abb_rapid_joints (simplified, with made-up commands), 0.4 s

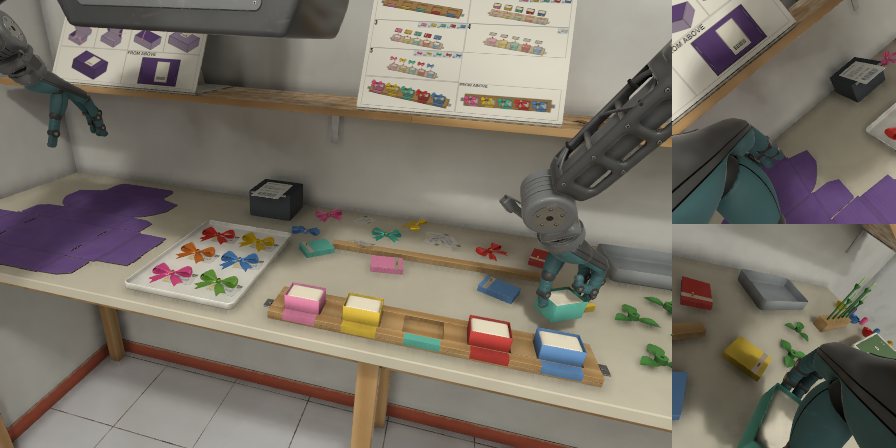R joints 29 88 -101 113 -7 -54 144, 234 -523 72, 1 0 -100, 61 -79 0, 61, tips 16 9 125, 23 86 125, 6 85 125, -10 41 63. L joints -61 0 58 138 72 -63 -42, 145 475 248, 1 -1 -100, -100 2 -1, 96, tips 15 12 123, 21 -106 124, 4 -106 125, -13 -107 122. Torso joints 527. Base. Camera -491 -363 476, 85 32 -41, 37 -93 5
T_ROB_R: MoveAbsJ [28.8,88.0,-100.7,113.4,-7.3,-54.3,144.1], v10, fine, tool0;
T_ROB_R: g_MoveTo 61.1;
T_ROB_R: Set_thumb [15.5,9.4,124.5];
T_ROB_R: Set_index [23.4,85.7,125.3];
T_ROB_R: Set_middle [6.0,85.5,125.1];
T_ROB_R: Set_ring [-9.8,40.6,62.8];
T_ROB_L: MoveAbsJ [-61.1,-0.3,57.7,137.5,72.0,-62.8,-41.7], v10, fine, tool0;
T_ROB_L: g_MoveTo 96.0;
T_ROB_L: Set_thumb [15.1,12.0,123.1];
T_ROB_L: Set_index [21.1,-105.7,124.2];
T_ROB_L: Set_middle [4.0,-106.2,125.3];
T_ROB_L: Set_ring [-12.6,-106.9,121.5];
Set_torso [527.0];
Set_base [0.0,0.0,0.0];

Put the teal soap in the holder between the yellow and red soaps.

T_ROB_R: MoveAbsJ [25.8,84.2,-100.7,127.1,-2.4,-75.9,152.2], v300, fine, tool0;
T_ROB_R: g_MoveTo 46.1;
T_ROB_R: Set_thumb [16.4,27.2,123.4];
T_ROB_R: Set_index [23.4,75.8,125.3];
T_ROB_R: Set_middle [6.0,74.6,124.1];
T_ROB_R: Set_ring [-9.8,40.6,58.8];
Set_base [-0.3,0.0,0.0];
